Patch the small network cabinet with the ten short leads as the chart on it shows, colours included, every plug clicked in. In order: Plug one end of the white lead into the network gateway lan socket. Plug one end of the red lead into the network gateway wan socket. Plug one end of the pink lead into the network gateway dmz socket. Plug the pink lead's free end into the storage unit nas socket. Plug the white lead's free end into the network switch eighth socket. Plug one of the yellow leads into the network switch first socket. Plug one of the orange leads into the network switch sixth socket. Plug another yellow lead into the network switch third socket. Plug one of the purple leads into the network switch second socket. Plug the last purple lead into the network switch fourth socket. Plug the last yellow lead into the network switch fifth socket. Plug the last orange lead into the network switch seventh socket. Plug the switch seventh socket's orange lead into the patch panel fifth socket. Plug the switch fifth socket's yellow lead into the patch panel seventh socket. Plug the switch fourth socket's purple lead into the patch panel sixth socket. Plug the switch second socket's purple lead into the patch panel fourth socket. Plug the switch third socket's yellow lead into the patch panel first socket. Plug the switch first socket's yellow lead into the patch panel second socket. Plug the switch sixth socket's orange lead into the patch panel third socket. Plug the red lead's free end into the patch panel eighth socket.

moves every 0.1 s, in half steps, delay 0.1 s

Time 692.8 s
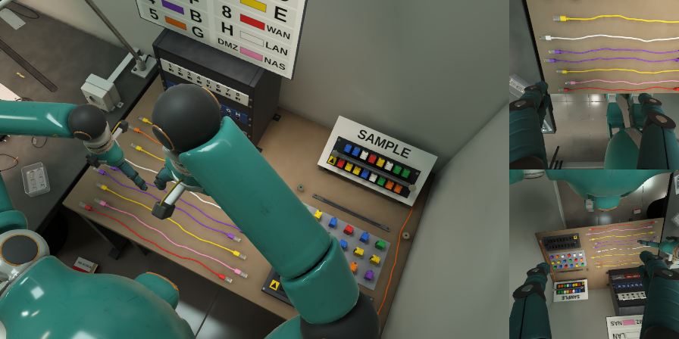C565 R489653307499600501414499551126t500425646i512574647m488574647e532632259 L427740361500600501586500449126t500575645i512426647m488426647e353696364

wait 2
L504502498497500499500
L510506493494502497500
L516510487491504491500
L523512483486506487500
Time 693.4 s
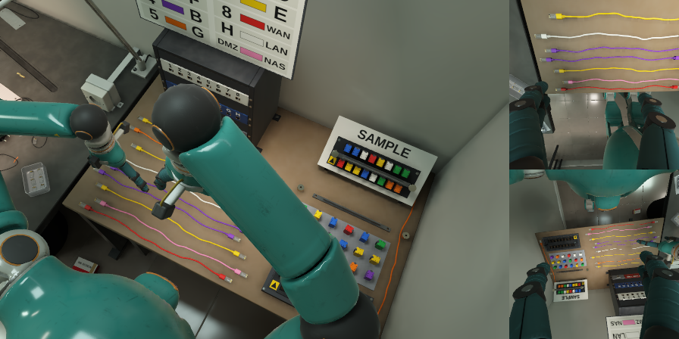C565 R489653307499600501414499551126t500425646i512574647m488574647e532632259 L429742359504600496585495448126t500575645i512426647m488426647e353697364

L528512480483506486500e498508501
L535514476482506483500e498508501
L542512473479506477500e500510500
L547512470474504473500e500518500
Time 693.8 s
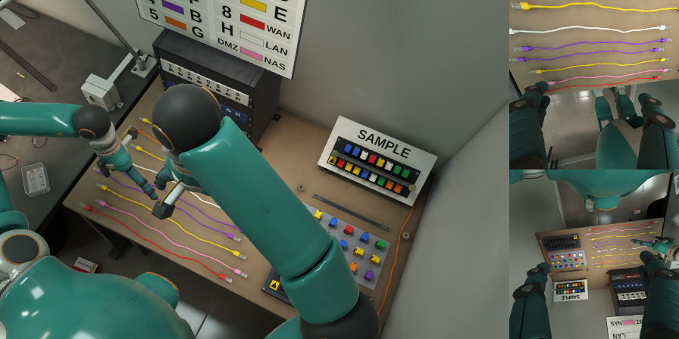C565 R489653307499600501414499551126t500425646i512574647m488574647e532632259 L437744353516597482581476446126t500575645i512426647m488426647e353699365

L552510470472502470500e497522499
L557506471471500468500e496522500
L562500476471498463500e497522499
L566496480471494459500e496526497
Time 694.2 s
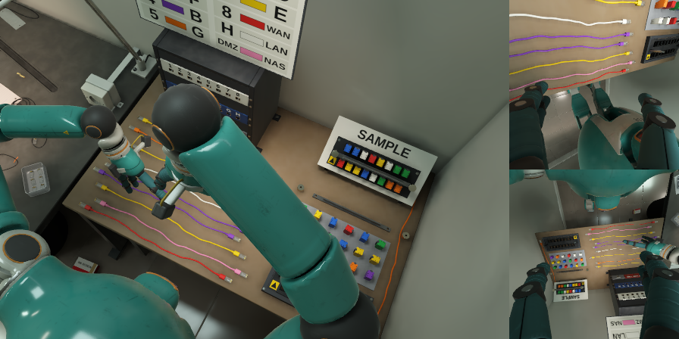C565 R489653307499600501414499551126t500425646i512574647m488574647e532632259 L450745347538584462571447454126t500575645i512426647m488426647e353704365

L567492489471490459500e496528497
L567488502472484456500e495530496
L568486516473476455500e493532495
L564486534474470457500e492532493
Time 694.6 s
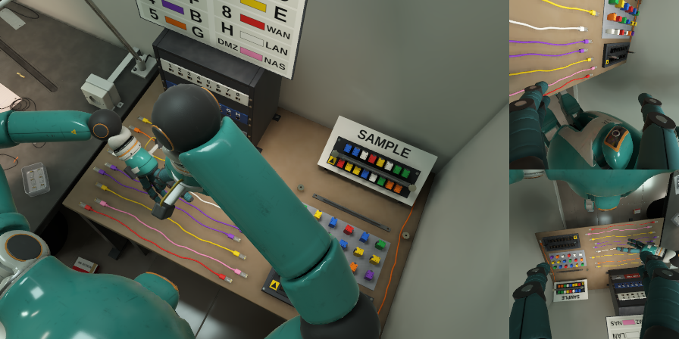C565 R489653307499600501414499551126t500425646i512574647m488574647e532632259 L464743346563561452555421472126t500575645i512426647m488426647e353709364

L557490551478464460500e491534491
L551490565481456460500e490534490
L547480570477452462500e491532491
L543450572468448463500e496528493
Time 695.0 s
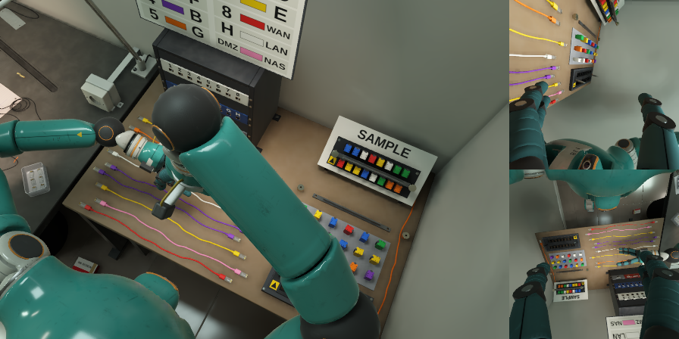C565 R489653307499600501414499551126t500425646i512574647m488574647e533632259 L478738360592527470529404504126t500575645i512426647m488426647e351718363

L539424568459448463500e503526496
L528420569454448466500
L516430576452448469500
L503450580450448475500e506524499
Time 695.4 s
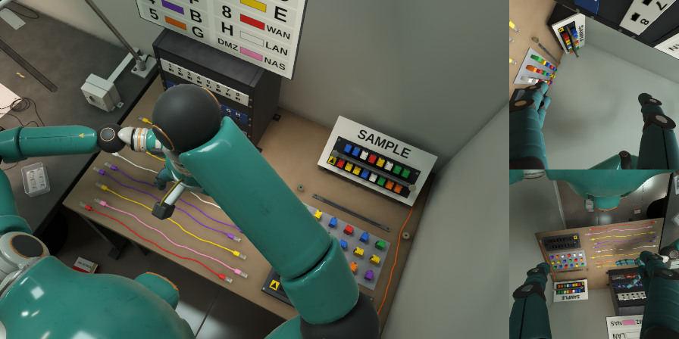C565 R489653307499600501414499551126t500425646i512574647m488574647e533632259 L484723374600500499500407537126t500575645i512426647m488426647e352722362

L491474580448450483500e508524498
L480496577447450490500e507526496
L474510569444452494500e507524496
L467514561442456493500e508520498
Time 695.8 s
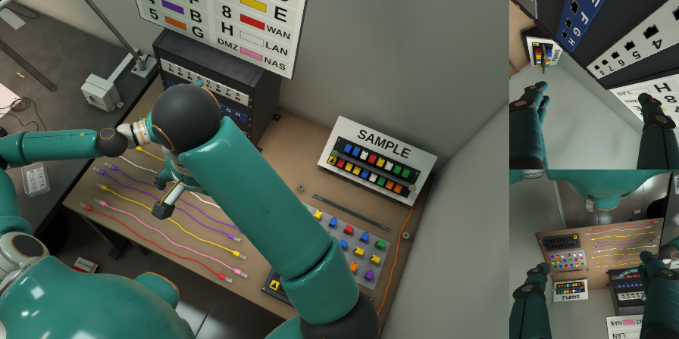C565 R489653307499600501414499551126t500425646i512574647m488574647e532632259 L480719394591498541468433567126t500575645i512426647m488426647e353728362

L461510550442460493500e506516499
L459508538442462493500e507514501
L457510526443464495500e510510501
L457520514446470497500e507510501
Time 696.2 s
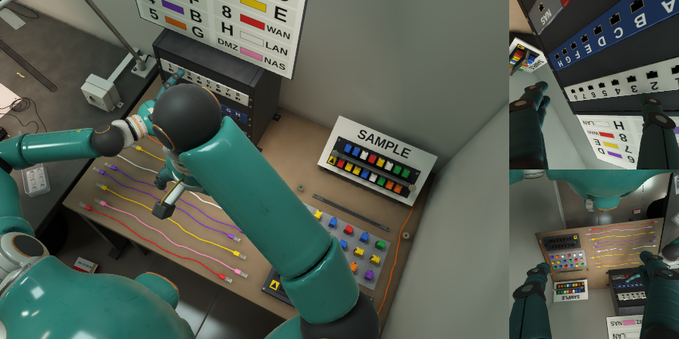C565 R489653307499600501414499551126t500425646i512574647m488574647e532632259 L471721403577517562444469577126t500575645i512426647m488426647e355731361

L456534503450474504500e504510500
L456546494454476511500e504510498
L455552488458480516500e501508497
L454554482462484518500e498508496
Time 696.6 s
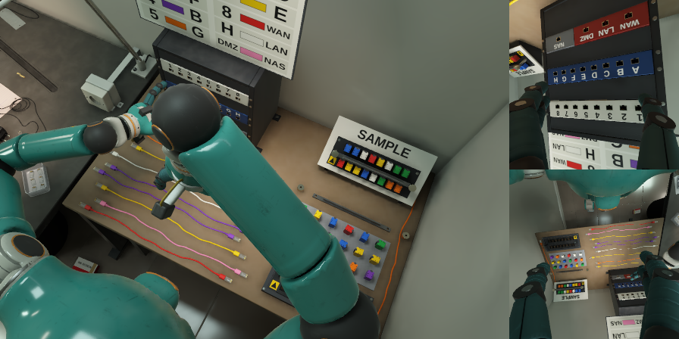C565 R489653307499600501414499551126t500425646i512574647m488574647e532632259 L461731403563544564432492573126t500575645i512426647m488426647e355733361

L456552478468488520500e498510496
L460544476472492520500e498506496
L463540474474494519500e498506496
L468532474479494516500e499504498
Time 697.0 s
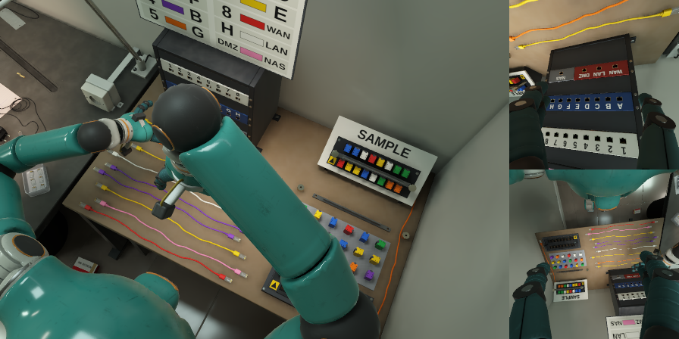C565 R489653307499600501414499551126t500425646i512574647m488574647e532632259 L453741398553564556428498570126t500575645i512426647m488426647e354735360

L472524479483496514500e499504498
L477520483485496510500e499504498
L484512488489498508500e500502500
L491510491
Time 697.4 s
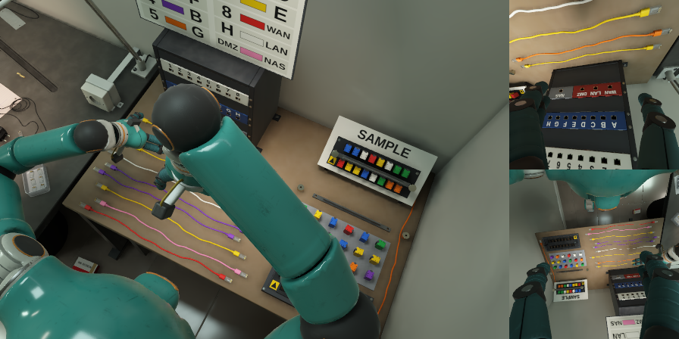C565 R489653307499600501414499551126t500425646i512574647m488574647e533632259 L447747393544576548426500568126t500575645i512426647m488426647e354736359

L495504496496500502500
hold
hold
hold
R499496498 L500502500
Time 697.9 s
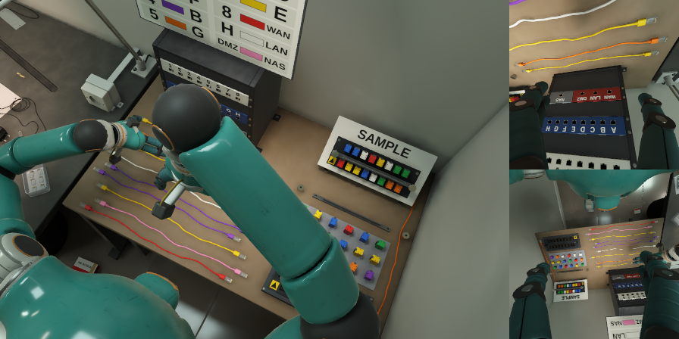C565 R489653307499600501414499551126t500425646i512574647m488574647e532632259 L446748392544577547426500568126t500575645i512426647m488426647e354736359

R498488496502500499500e496488493 L500504500e499496494
R497476495e494476489 L500504500e497490486
R496468493502500499500e492466489 Le496484480
R498466496e491464487 Le496482475
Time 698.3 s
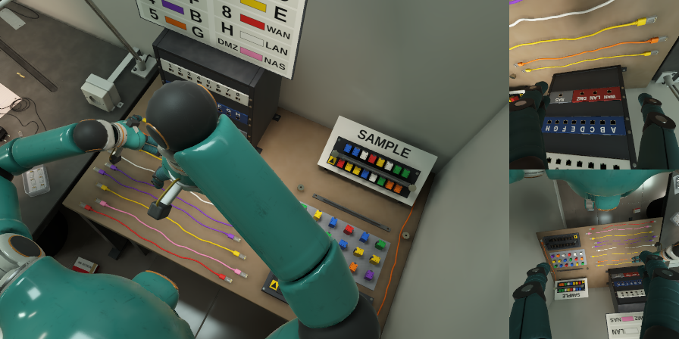C565 R488649306500600502414499551126t500425646i512574647m488574647e532630258 L446748392544577547426500568126t500575645i512426647m488426647e353735358

R499466498e489464488 Le495480473
R500470500e486466487 L500504500e497480474
R502476504e487472489 L499502498e498482476
R504484507e487480493 L499500498e499486482
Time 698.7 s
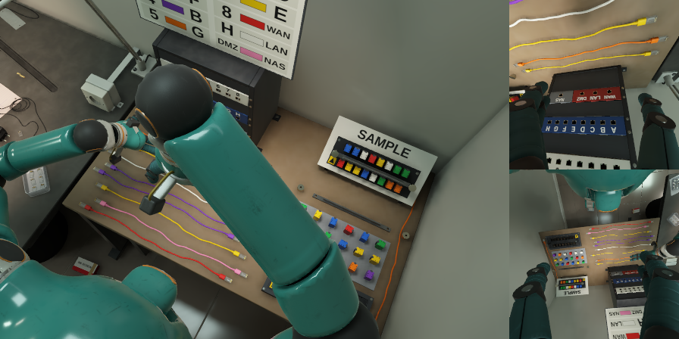C565 R488640305500600502414499551126t500425646i512574647m488574647e528620254 L446748392544577547426500568126t500575645i512426647m488426647e352729351

R506494511498500501500e493490499 L500498500e499490489
R506504511 L500502500
R503502505498500501500
hold
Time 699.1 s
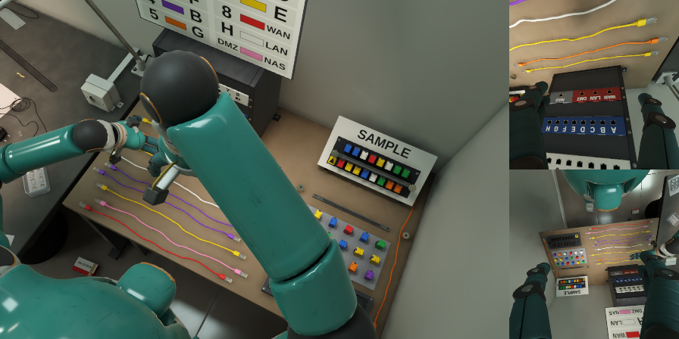C565 R489640307499600500414499551126t500425646i512574647m488574647e527619255 L446748392543577547426500568126t500575645i512426647m488426647e352728350

hold
L500496500
hold
B499504501
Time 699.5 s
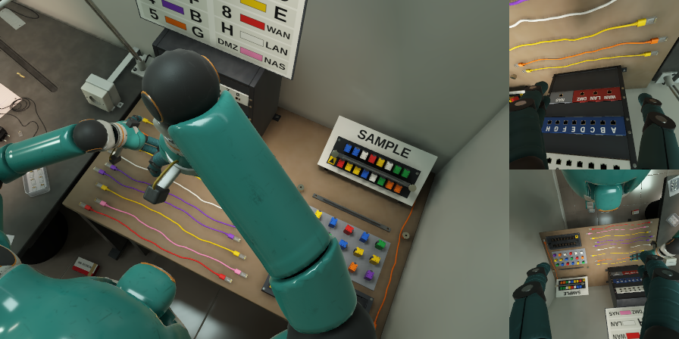C565 R489640307499600500414499551126t500425646i512574647m488574647e527619255 L446748392544577547426500568126t500575645i512426647m488426647e352728350

B496510502
B494517502
B492523503
B491528504
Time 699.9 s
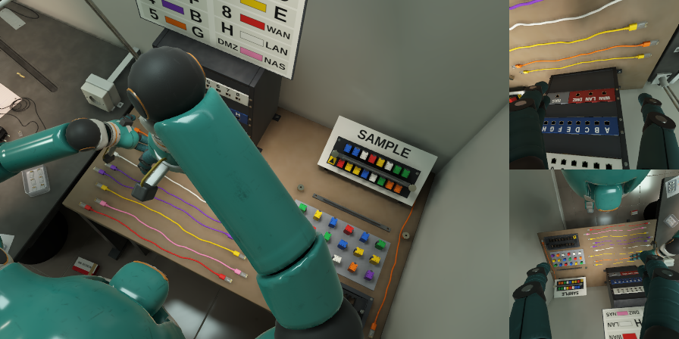C565 R484640308499600501414499550126t500425646i512574647m488574647e523619256 L440748393543577547426500567126t500575645i512426647m488426647e348728350

B490531505
B489533506
B488534506
B488534505
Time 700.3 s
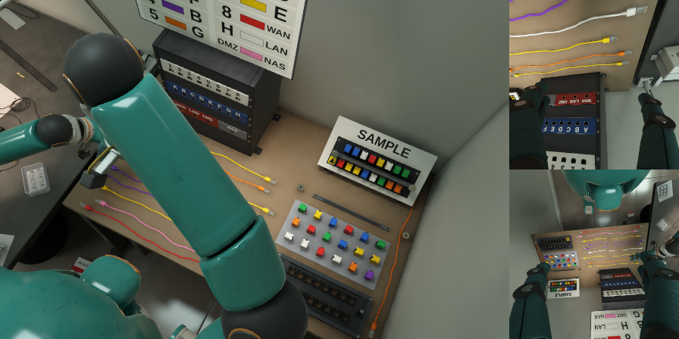C565 R466640313499600500413499549126t500425646i512574647m488574647e505619261 L421748397542577548425500566126t500575645i512426647m488426647e328728352

B489532505
B489530505
B491526504
B493522503
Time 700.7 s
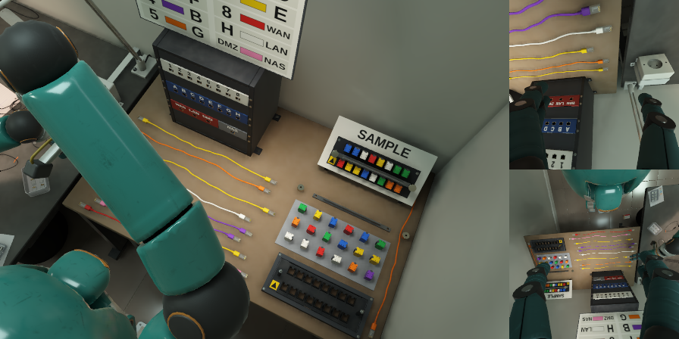C565 R451640316499600500412499548126t500425646i512574647m488574647e491619265 L405748399542577549424500565126t500575645i512426647m488426647e313728353

B494516503
B496510502
hold
hold
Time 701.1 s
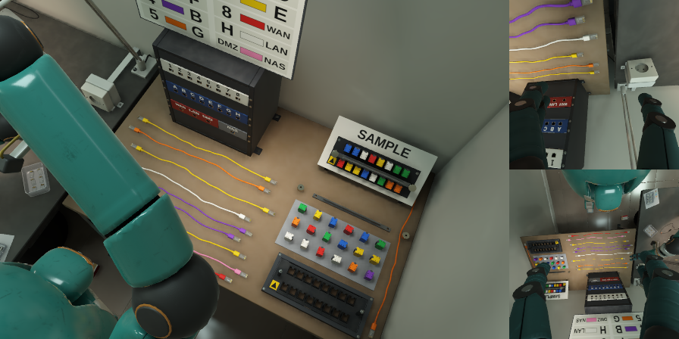C565 R445640317500600501412499547126t500425646i512574647m488574647e486619266 L399748400542577549424500564126t500575645i512426647m488426647e307728353

hold
hold
hold
hold
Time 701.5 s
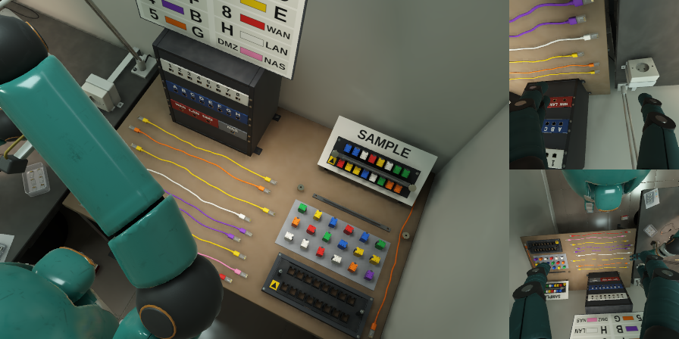C565 R446640317499600501412499547126t500425646i512574647m488574647e486619266 L400748400541577549423500564126t500575645i512426647m488426647e307728353

hold
hold
E499491
E498468
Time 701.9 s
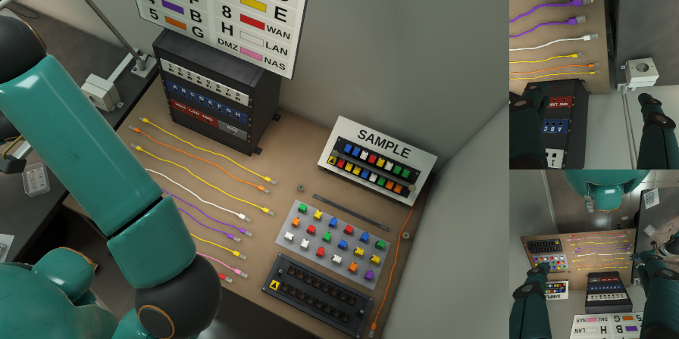C565 R446640317499600501412499547126t500425646i512574647m488574647e486619266 L400748400541577549423500564126t500575645i512426647m488426647e307728353

E496438
E494414
E494408
E495425
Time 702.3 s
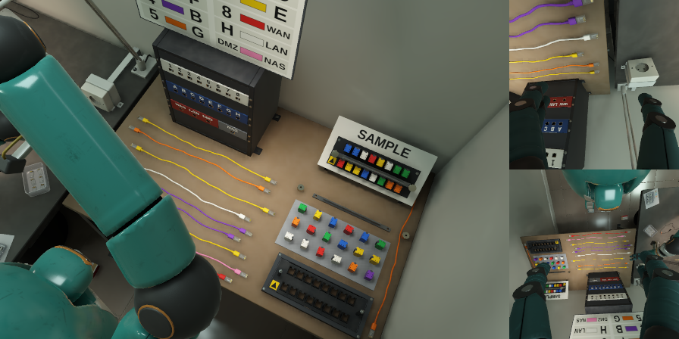C565 R446640317499600501412499547126t500425646i512574647m488574647e486619266 L399748400541577549423500564126t500575645i512426647m488426647e307728353

hold
hold
hold
hold
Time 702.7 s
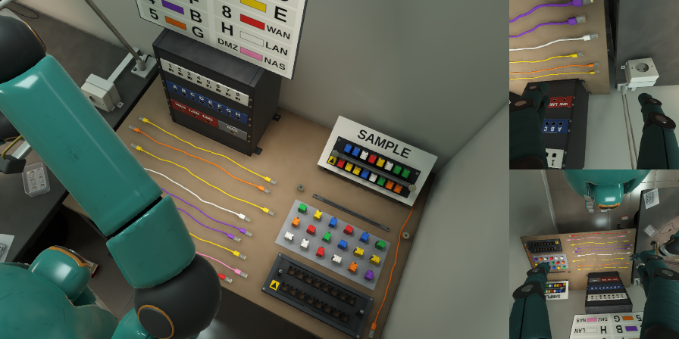C565 R446640317499600501412499547126t500425646i512574647m488574647e486619266 L399748400541577549423500564126t500575645i512426647m488426647e307728353

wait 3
E500505
E500527
E500557
E500585
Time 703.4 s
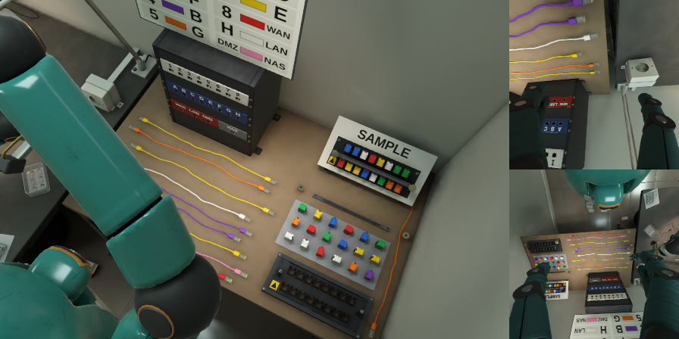C565 R446640317499600501412499547126t500425646i512574647m488574647e486619266 L399748400541577549423500564126t500575645i512426647m488426647e307728353

E500596
E500585
E500555
hold
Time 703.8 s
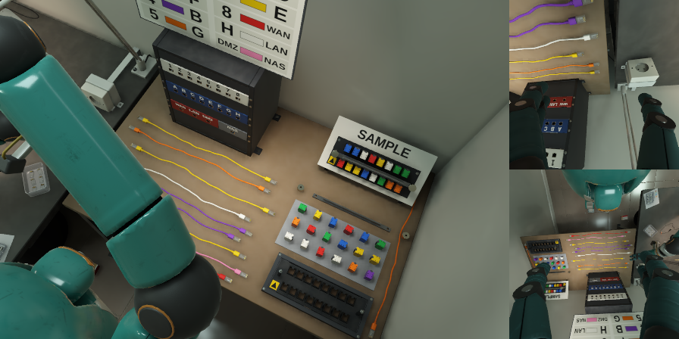C565 R446640317499600501412499547126t500425646i512574647m488574647e486619266 L399748400541577549423500564126t500575645i512426647m488426647e307728353

hold
hold
hold
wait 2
R518528504505498497500t500504500i500496500m500496500
